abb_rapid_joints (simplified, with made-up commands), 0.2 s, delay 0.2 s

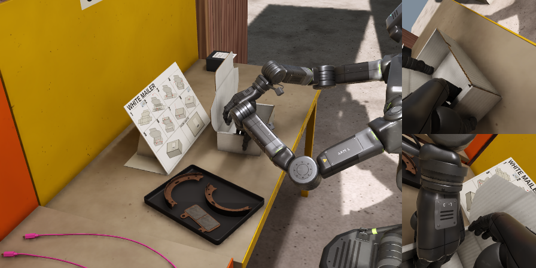R joints 78 7 -59 79 45 -70 18, 611 83 919, 16 5 -99, 74 65 16, 92, tips 15 -7 124, 21 100 125, 4 100 125, -13 100 121, -27 99 105. L joints 64 28 -42 80 76 -85 -59, 577 137 836, 20 7 -98, 2 100 8, 5, tips 15 -45 123, 21 -65 125, 4 -64 124, -13 -62 120, -27 -64 109. Torso joints 213. Base. Camera 114 1550 1810, 35 -78 -52, -92 -39 -5
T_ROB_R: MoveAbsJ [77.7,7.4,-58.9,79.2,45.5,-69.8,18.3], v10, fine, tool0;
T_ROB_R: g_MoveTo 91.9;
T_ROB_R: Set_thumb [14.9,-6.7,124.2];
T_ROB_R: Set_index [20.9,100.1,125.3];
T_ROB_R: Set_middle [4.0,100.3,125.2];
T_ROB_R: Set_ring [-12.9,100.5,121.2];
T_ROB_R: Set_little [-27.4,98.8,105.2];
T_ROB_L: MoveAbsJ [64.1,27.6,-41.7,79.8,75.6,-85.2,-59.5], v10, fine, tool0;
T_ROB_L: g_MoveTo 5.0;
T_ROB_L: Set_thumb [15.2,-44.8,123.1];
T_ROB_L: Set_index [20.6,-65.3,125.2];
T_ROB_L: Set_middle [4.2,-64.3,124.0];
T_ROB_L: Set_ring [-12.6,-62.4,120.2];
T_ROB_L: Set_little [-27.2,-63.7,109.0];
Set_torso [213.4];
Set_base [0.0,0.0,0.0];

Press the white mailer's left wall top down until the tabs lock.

T_ROB_R: MoveAbsJ [77.6,7.8,-58.8,79.8,45.6,-69.9,18.4], v80, fine, tool0;
T_ROB_R: g_MoveTo 91.5;
T_ROB_R: Set_thumb [14.8,-6.8,124.0];
T_ROB_R: Set_index [21.2,99.9,125.4];
T_ROB_R: Set_middle [4.1,99.4,124.9];
T_ROB_R: Set_ring [-12.8,100.6,121.2];
T_ROB_R: Set_little [-27.7,100.4,105.0];
T_ROB_L: MoveAbsJ [63.9,27.6,-42.0,80.0,75.1,-85.2,-59.1], v80, fine, tool0;
T_ROB_L: g_MoveTo 0.0;
T_ROB_L: Set_thumb [17.4,-53.6,119.9];
T_ROB_L: Set_index [20.9,-58.2,123.3];
T_ROB_L: Set_middle [4.3,-61.3,122.8];
T_ROB_L: Set_ring [-12.1,-59.5,119.5];
T_ROB_L: Set_little [-27.5,-64.5,109.0];
Set_base [22.1,38.8,0.1];
